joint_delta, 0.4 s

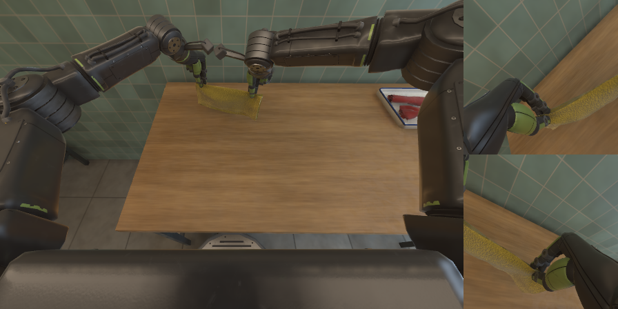R joints 107 19 -114 87 66 -68 92, 603 -74 162, 5 2 -100, 96 -26 5, 1, tips 13 34 125, 25 48 125, 6 51 125, -10 43 56, -22 42 51. L joints 87 28 -82 71 68 -60 33, 660 110 162, 1 -5 -100, -96 27 -3, 1, tips 16 -36 125, 24 -50 125, 7 -52 126, -10 -43 56, -22 -42 51. Torso joints 410. Base. Head 0 57. Camera 94 0 545, 54 0 -84, 0 -100 0

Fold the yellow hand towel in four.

R524557479574480454576499t503522492i496491496m499491495r500500499l500500500 L495432513444520523431499t502479492i497509496m499509495r500500500l500500500 T501 B500500500
